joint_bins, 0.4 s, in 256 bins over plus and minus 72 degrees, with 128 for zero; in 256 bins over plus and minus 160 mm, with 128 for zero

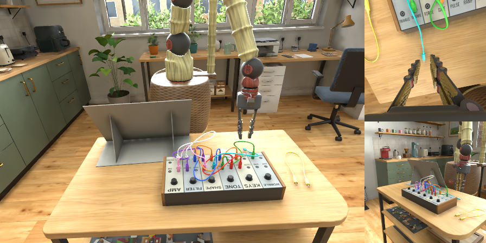R joints -36 11 46 96 -13 22 -121, 450 274 90, 11 -2 -99, -20 -98 0, 26. Torso joints 246. Base. Camera 1210 -8 576, -88 1 -48, 3 100 -4

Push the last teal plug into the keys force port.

129 130 127 126 130 129 125 51 128 128 128 128
